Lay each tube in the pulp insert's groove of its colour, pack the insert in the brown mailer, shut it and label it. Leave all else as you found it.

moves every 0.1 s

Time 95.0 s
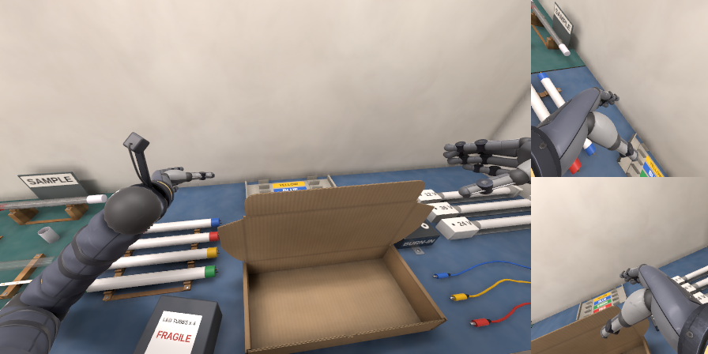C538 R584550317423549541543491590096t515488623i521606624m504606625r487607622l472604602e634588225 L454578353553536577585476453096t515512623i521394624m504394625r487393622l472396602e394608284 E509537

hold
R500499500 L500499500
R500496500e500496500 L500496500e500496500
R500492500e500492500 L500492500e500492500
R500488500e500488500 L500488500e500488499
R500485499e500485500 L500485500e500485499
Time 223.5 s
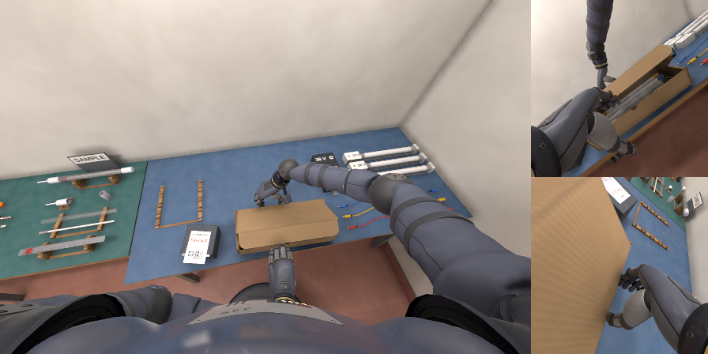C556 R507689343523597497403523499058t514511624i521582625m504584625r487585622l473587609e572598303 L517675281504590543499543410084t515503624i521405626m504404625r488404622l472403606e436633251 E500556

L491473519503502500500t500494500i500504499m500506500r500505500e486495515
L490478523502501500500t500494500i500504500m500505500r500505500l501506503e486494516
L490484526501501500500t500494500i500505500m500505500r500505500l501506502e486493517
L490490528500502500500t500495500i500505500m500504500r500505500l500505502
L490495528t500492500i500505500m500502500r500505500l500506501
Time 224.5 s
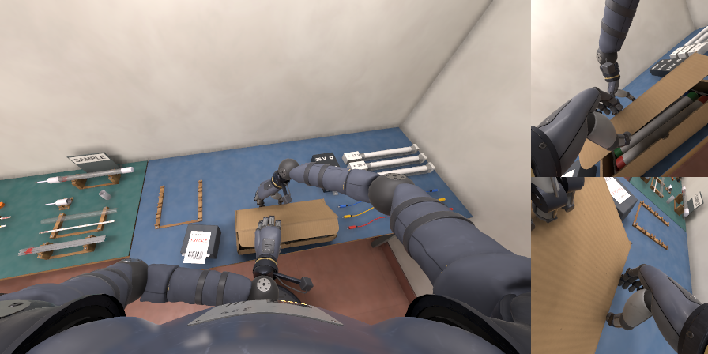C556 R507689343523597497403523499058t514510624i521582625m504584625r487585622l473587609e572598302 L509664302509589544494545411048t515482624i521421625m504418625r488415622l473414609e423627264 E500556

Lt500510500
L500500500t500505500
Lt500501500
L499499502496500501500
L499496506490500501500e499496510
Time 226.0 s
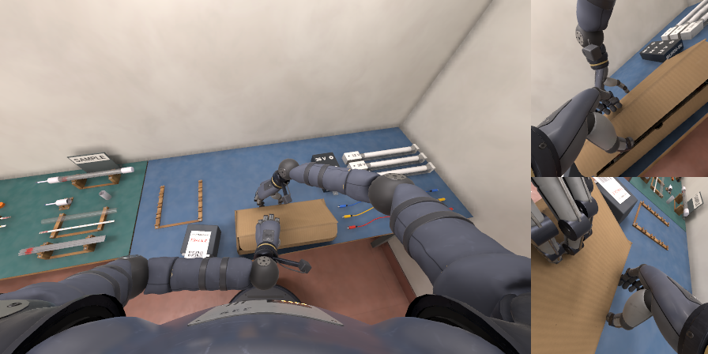C556 R507689343523597497403523499058t514510624i521583625m504584625r487585622l473587609e572598303 L509672305507597525493525403062t515493624i521416625m504416625r488415622l473414609e423626266 E500556

L497513514t500497500
L497512519t499495500
L497510516t499495500i500501500r500503500l500502500
L499510506498500500500t499491500i500503500m500501500r500506500l500505500
L500511500t500489500i500504500m500502500l500505500
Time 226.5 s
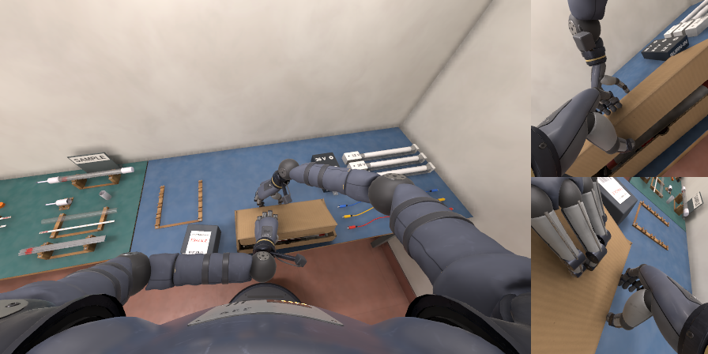C556 R507689343523597497403523499058t514510624i521583625m504584625r487585622l473587609e572598303 L508679311507596527493528404065t516495624i521416625m504415625r488418622l473416609e423626267 E500556

L500512499
L500512497499500500500
L500508495497500500500t499490500
L501506492494500501500t499491500e501500502
L502504490491500501500r500501500
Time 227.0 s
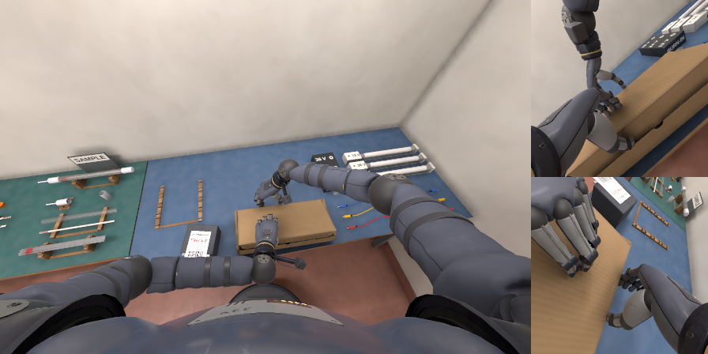C556 R507689343523597497403523499058t515510624i521583625m504584625r487585622l473587609e572598303 L508683309507597525494525403064t516493624i521416625m504413625r488420622l473419609e424626266 E500556

L502504490488500501500t499491500i500504500r500501500
L502505492485501501500t500491500i500505500m500506500r500501500l500501500
L502506496484501501500m500505500r500497500l500500501
L502507499485500500500t500499500i500501500m500504500r500495500l500494500
L501507500487500500500t500502500i500498500m500503500l500497500
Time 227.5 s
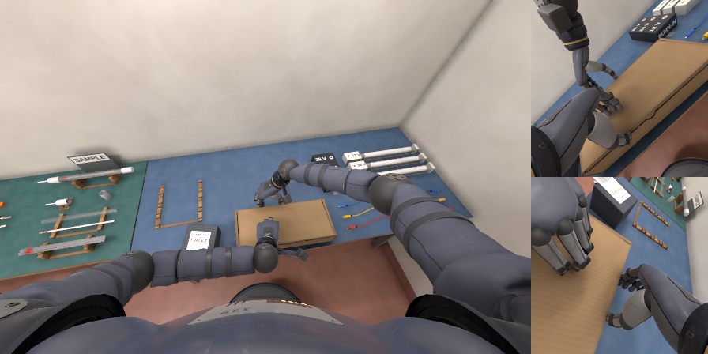C556 R507689343523597497403523499058t515510624i521583625m504584625r487585622l473587609e572598303 L509685306506600502493503400051t516483624i521420625m504414625r488419622l472417610e425626268 E500556

L501507499490500500500t499507500i500496500m500502500r500497500l500496500
L500506499493500500500t499507500i500496500r500498500l500498500
L500506498494501501500
L500507497495501501500m501501502
L500507497496500500500
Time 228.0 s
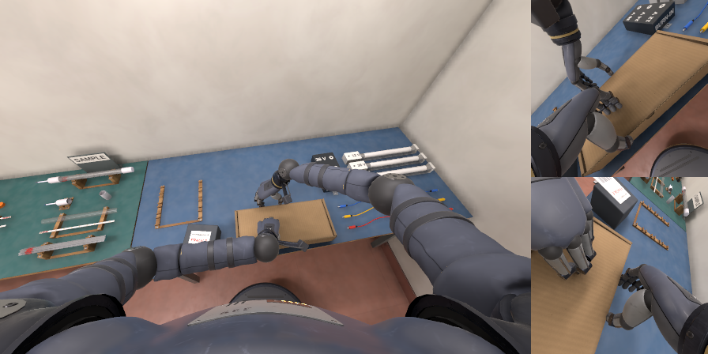C556 R507689343523597497403523499058t515510624i521583625m504584625r487585622l473587609e572598303 L509686307505600493493493401059t515490624i521417625m503415624r488415622l472413609e426625271 E500556

hold
hold
Li500498500
R501498502t501508500i500496500m500496500r500497500l500496500 L497501495499500500500t500499500i500499500m501502502r500501500l500501500e497499501
R503493504t501515499i500493500m500494500 L493490494503498500500e492498499
R505488507500500501500t501521497i500489499m500491499r500493500l499493500 L487480493507497499500t501497500i500502500m500501500r500503500l500503500
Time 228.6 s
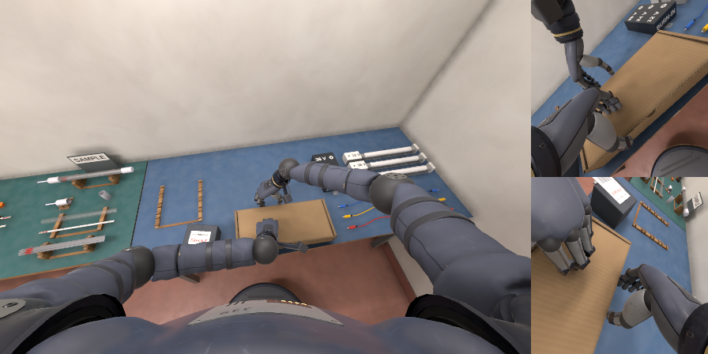C556 R508687343523597497403523499048t515517624i521579625m504581625r487582622l473584609e573598303 L507684305505600495494495400059t515490624i521416625m505417626r488416622l472414609e424625270 E500556

R505486507500500503500t501519497i500490499m500492499 L480472490511496499500t501487499i500508500m500502499l500502500
R506487504500501505500t500510498i500493499m500493499r500494500l500495500 L471477483514496500500t501479497i500512499m500505499r500504500l500503500
R507490501501502508500t499489502i500502501m500499501 L462487478516497501500t500498500i500502500m500502500e465495478
R507493499501502511500t499490503i500503501r500496500l500496500 L456496474517499501500t500494500i500504500m500505500r500504500l500503500e461491475
R507495498500502511500t499491502i500502501m500500501r500497500 L454499473518499501500t499509501i500498500m499502500e461488473
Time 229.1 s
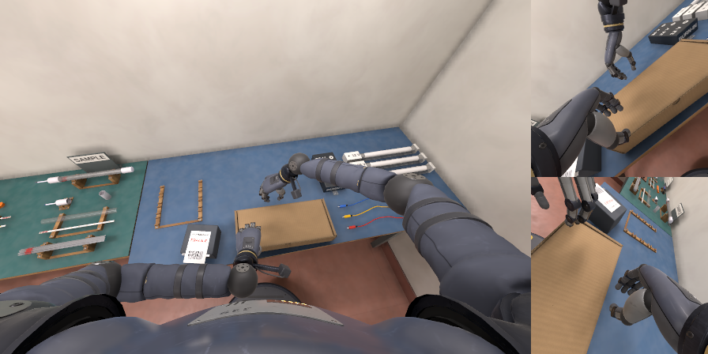C556 R511682345511599498401511501034t515524624i521573625m504573625r487575622l473577609e581597301 L491675298504598521500521402041t515478624i521424625m505421625r488421622l472418609e408622260 E500556

R507494497500502511500t500499500i500501500m500499500r500495500l500496500 L454499472517498502500t500502500m499500500r500504500l500504500e465487472
R506494497500502512500t501507499i500496500m500497500l500497500 L454499472517498502500t500505500i500500501m500502500e468486473
R507495497500503512500t500503500m500495500r500496500l500496500 L454500472517499501500t500500501i500500501m501500500r500504500l500504500e471485475
R507495498501503511500i500496500l500497500 L454501472518499501500t501492499i500504500m500502500e475484477
R507495498501502511500t500501501i500496500m500495500r500496500l500495500 L454500473518498501500t500498500i500504499m500503500r500503500l500502500e480486479
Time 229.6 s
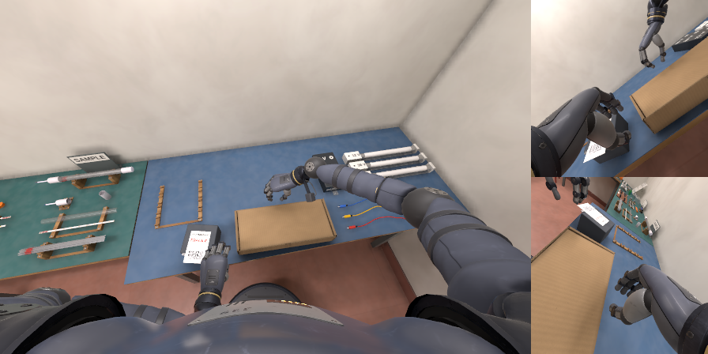C556 R513679344492600498400492505028t515527624i521570625m504569625r488569622l473572609e591600294 L469674286502588548501548412042t515481624i521424626m504423625r488425622l472423609e391615247 E500556

R507495498500502512500i500496501 L454500473517498502500t500498500i500504500m500505500r500502500l500503500e483487481
R507495497500502512500t500504500i500498500r500495500l500495500 L454501473517499502500t499499500i500504500m500505500r500504500l500504500e487489483
R507494498500502511500t500502500i500498500m500497500 L454501474517499501500t500498500m500505500e490491482
R508494497500502510500t500504500i500494500m500495500r500495500l500494500 L460505483515498501500t499500500i500501500m500502500r500503500l500503500e494495481
R510493496500502508500t500504500i500495500m500495500r500495500l500494500 L471512497511498501500t501492499i500505499m500501500e500501484
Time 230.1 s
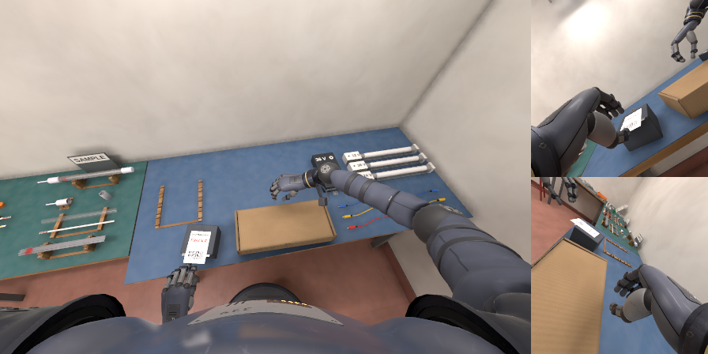C556 R517675343470595500405470509019t515530624i521564626m504563625r488563622l473564610e596605286 L442674272499567575502575434031t515476624i521430625m504430625r488430622l472428609e385609237 E500556

R511493495500501505500t500504500i500494500m500495500r500494500l500494500 L483517509507499501500t500499500i500501500m500502500e504504491
R511494495t499504500i500494500m500495500r500494500l500494500 L493517516t501493498i500505499
R507496497t499504500i500494500m500495500r500494500l500494500 L499513515t499502501i500499501
Rt500505500i500494500m500494500r500494500l500494500 Lt500495499i500503499
Rt500505500i500494500m500494500 Lt499504501i500498500
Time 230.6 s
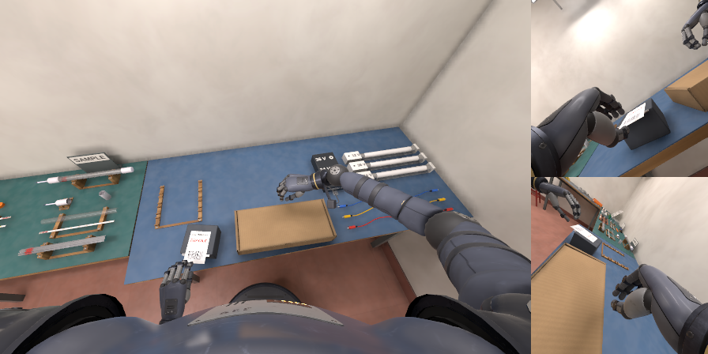C556 R520673341466594500406466510004t515536624i521555626m504555626r487554622l472555610e600605282 L438681278498562579502579438024t515472624i521433625m504432625r488431622l472429609e387612235 E500556

Rt500505500m500495500 L500500500i500498500
Rt500505500 Lt500504501
Rt500504499i500496499m500498499 L501502504t500499500i500500501r500501500l500501500
Rt501508497i500495498m500498499 L501506509t501493499i500503500m500501500
Rm500498499 L501509513t500499500i500501500m499500500r500503500l500503500
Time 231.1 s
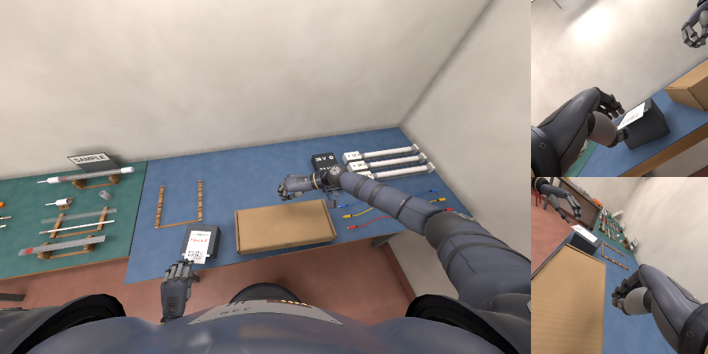C556 R520673341466594500406466510000t515541624i521551626m504550625r487551622l473553610e600605282 L438682280498562579502579438025t515472624i521433626m504432625r488432622l472430609e388612236 E500556

Rt501504499i500497499m500499500 L501509514t500496499i500502499m500502500
Ri499497499 L501508513t500500501i500503500m500503500r500503500l500503500
L501506512t500498500i500504500m500504500r500504500l500504500
L500504509t500498501m500504501
Lt500499500i500501500m500501500
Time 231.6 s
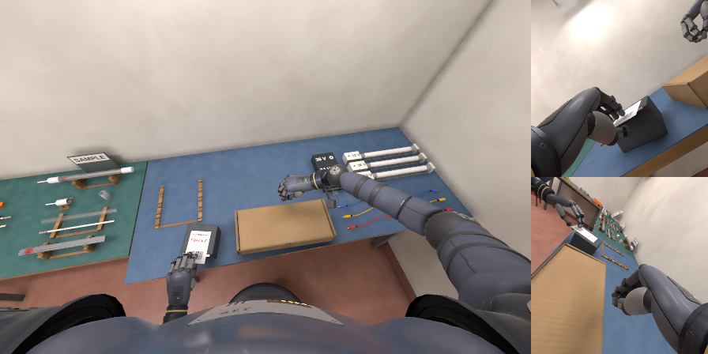C556 R520673341466594500406466510000t515541624i521551626m504550625r487551622l473553610e600605282 L438686286498562579502579438018t515469624i521437625m504436625r488437622l472435609e390614238 E500556

Rt500503499i500497499 Lt500494498i500503499m500501499
Lt500496500i500504500m500506500r500505500l501505500
Lm500504500l501506500
Li500503500m500504500r500505500l500506500
Lt500497500i500504500m500505500r500505500l500506500
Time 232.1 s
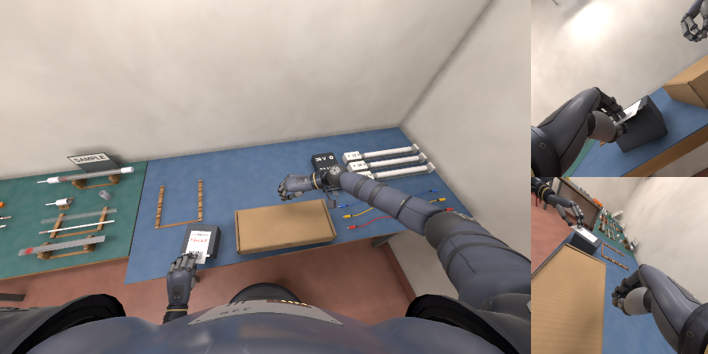C556 R520673341466594500406466510000t515541624i521551626m504550625r487551622l473553610e600605282 L438686286498562579502579438009t515465624i521441625m504441625r488442622l473441610e390614239 E500556

Lt500496500i500504500r500505500l500506500
Li500504500m500499500r500505500
Lt500498499i500501500m500502499l500501500
Lt500493497i500503498m500503498r500502499
Lt501491497i500504498r500503499
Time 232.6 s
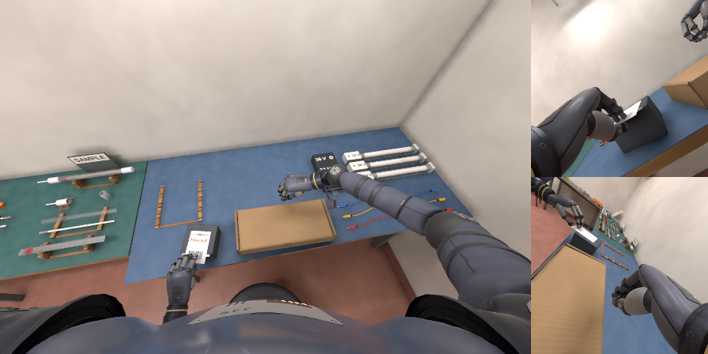C556 R520673341466594500406466510000t515541624i521551626m504550625r487551622l473553610e600605282 L438685286498562579502579438005t515463624i521444625m504443625r488446622l472446610e390614239 E500556

Lt501490497i500505498m500504499l500501500
Lt501490497r500503499
Lt501489496i499505498m501505498
Li499506498r501504498
Lt501489496m501506498r501505498
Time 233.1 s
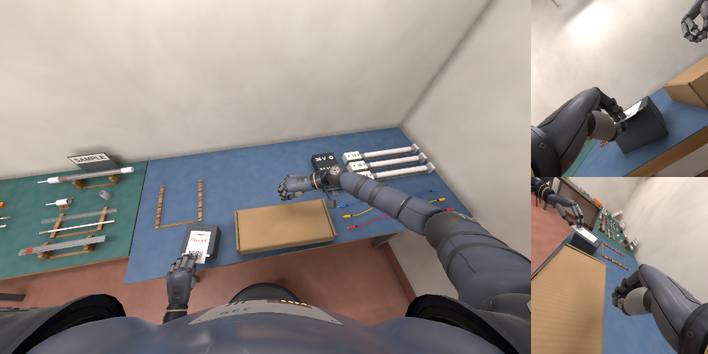C556 R520673341466594500406466510000t515541624i521551626m504550625r487551622l473553610e600605282 L438685286498561579502579439002t515461623i521445625m504443625r487446622l472447610e390614239 E500556

hold
hold
hold
hold
L500492501
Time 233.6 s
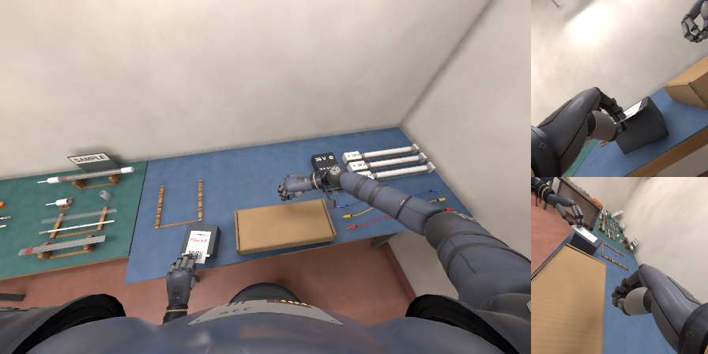C556 R520673341466594500406466510000t515541624i521551626m504550625r487551622l473553610e600605282 L438685286497561579502579439001t515460623i521445625m504444625r488446622l472447610e390614239 E500556

L500481500
L500471499t501492497r501505498
L501465498t501493498i500505498r500501500
L504457499e482480504
L510454502500499500500
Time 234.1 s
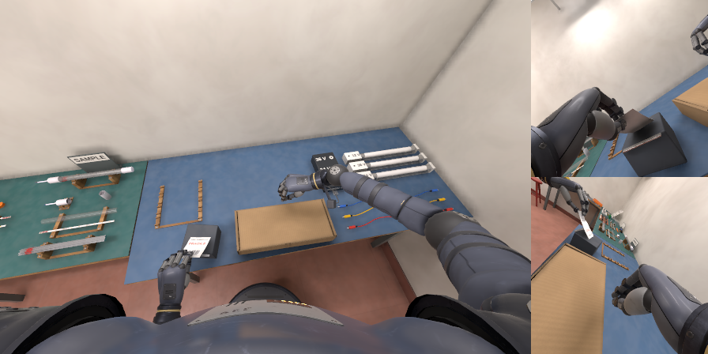C556 R520672341466594500406466510000t515541624i521551626m504550625r487551622l473553610e600605282 L440667286498562578502578438000t515457623i521446624m505446625r488450621l472447610e382606239 E500556

L524465511500498500500t501493498i500506498m500503498
L538480518501497500500m500504498
L547492522501496500500
L549499522501496500500e536534511
L549502522500496500500e540533513
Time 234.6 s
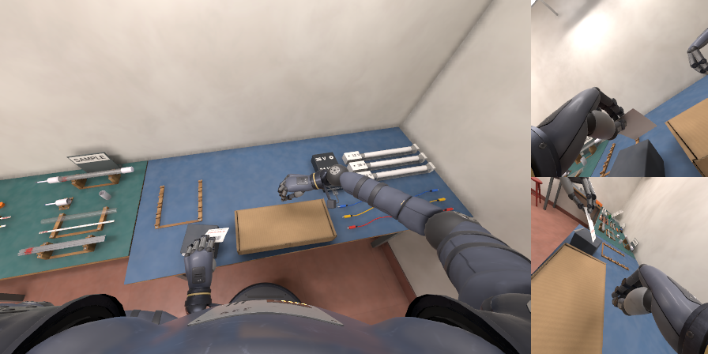C556 R520672341466594500406466510000t515541624i521551626m504550625r487551622l473553610e600605282 L461659296492562578506579439000t516457623i521446625m504446625r488450621l472447610e390614242 E500556

L548503523500496500500e543530512
L548503523500496500500e545527511
L548503523500496500500e547524512
L548502522500496500500e549520512
L548502522500496500500e550516512
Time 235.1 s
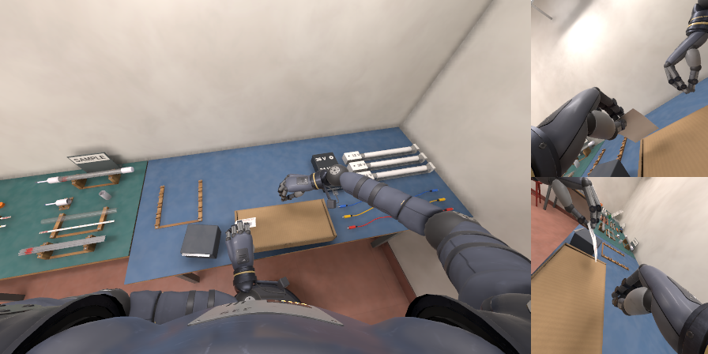C556 R520673341466594500406466510000t515541624i521551626m504550625r487551622l473553610e600605282 L486661308486562577511579439000t516457623i521446625m504446625r488450621l472447610e415629249 E500556

L547502522500497500500e550513512
L544503521499497500500e548509511
L536502517500497499500e541505509
L526501512500498499500
L513501505
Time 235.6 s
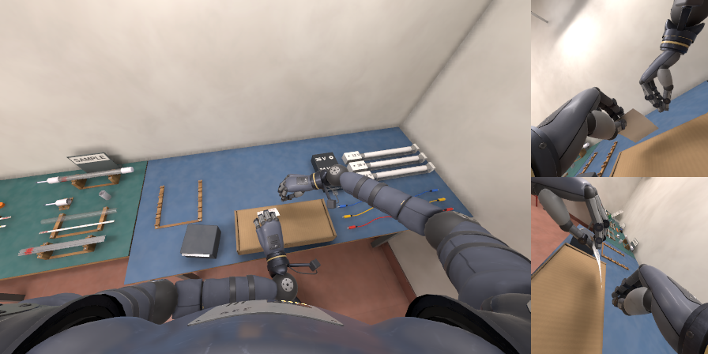C556 R520673341466594500406466510000t515541624i521551626m504550625r487551622l473553610e600605282 L505662317482562577514579440000t516457623i521446625m504446625r488450621l472447610e438633253 E500556

hold
L499499500500500500500
hold
hold
hold
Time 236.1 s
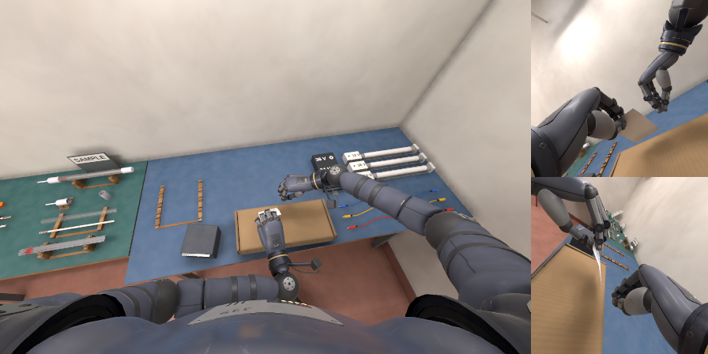C556 R520673341466594500406466510000t515541624i521551626m504550625r487551622l473553610e600605282 L506662317482562576514579440000t516457623i521446625m504446625r488450621l472447610e440633254 E500556

hold
hold
hold
hold
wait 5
Lt501494498i499507497m500505498l500501500
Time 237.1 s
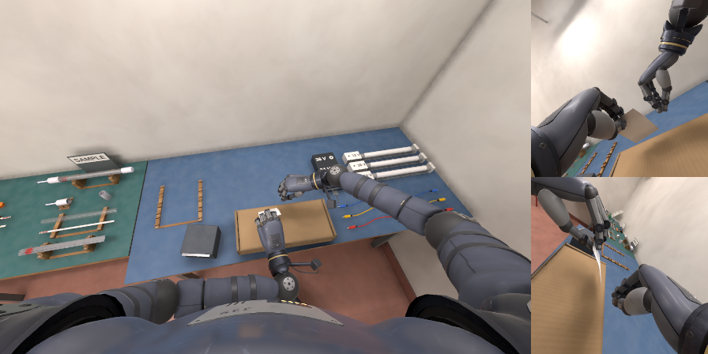C556 R520673341466594500406466510000t515541624i521551626m504550625r487551622l473553610e600605282 L506662317482562576514579440000t516457623i521446625m504446625r488450621l472447610e440633254 E500556

hold
hold
hold
hold
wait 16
R491502497 L500507499
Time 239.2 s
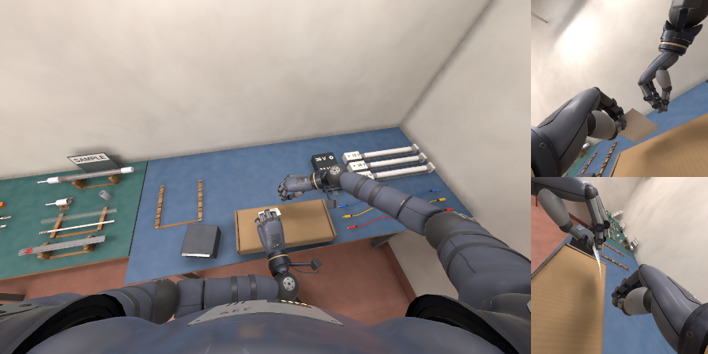C556 R520673341466594500406466510000t515541624i521551626m504550625r487551622l473553610e600605282 L506662317482562576514579440000t516458623i521446624m504447625r488450621l472448610e440633254 E500556

R482505494 L500515498
R477506492 L500518498
R477507492 L500518497
R479509489 L500518496
R482511488 L501518495
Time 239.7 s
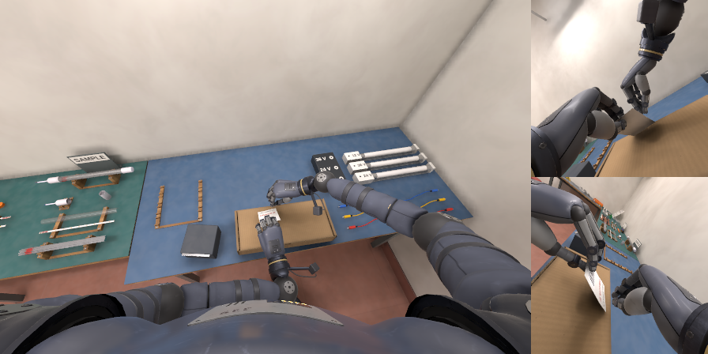C556 R509677336466594500406466510000t515541624i521551626m504550625r487551622l473553610e596608283 L506672315482562577514579440000t516458623i521446624m504447625r488450621l472448610e443633252 E500556

R485513487 L501517494
R488513487 L501515493
R494512490 L501511494
R498510493 L501508496
R500509495 L500506497
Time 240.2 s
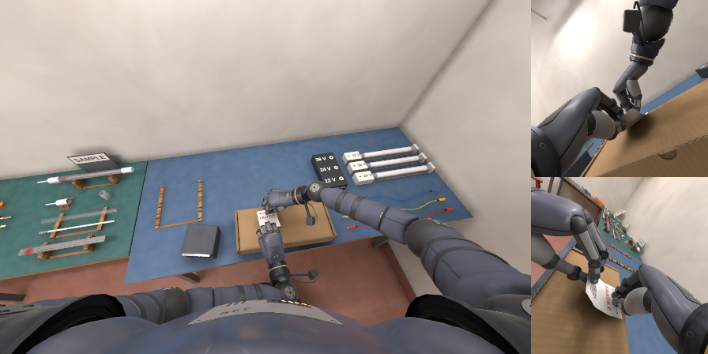C556 R505683331466594500406466510000t515541624i521551626m504550625r487551622l473553610e593611281 L506678313482562577514579440000t516458623i521446624m504447625r488450621l472448610e446634250 E500556

R500508496 L500505497
R500508497 L500505498
R500508499 L501504498
R501509500t501506498i499495498m500499499 L500504498m500505497
R501510500t502512495i499491496m500497498 L500505498
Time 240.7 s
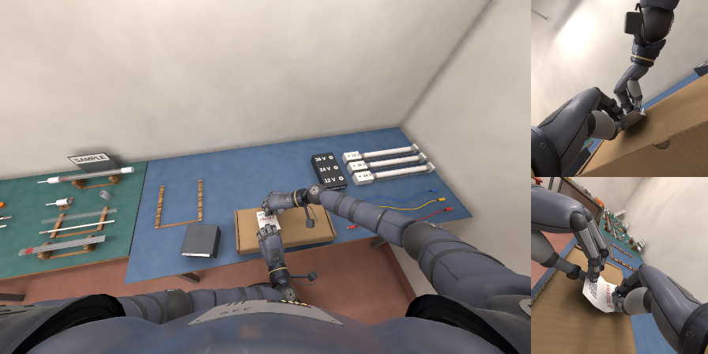C556 R505686331466594500407466510000t515544623i521553626m504550625r487551622l473553610e591613280 L506681312482562577514579440000t515458623i521447624m504447625r488450621l472448610e447634249 E500556

Rt502517493i499487495m500495497
R499509499i499487495
hold
hold
hold
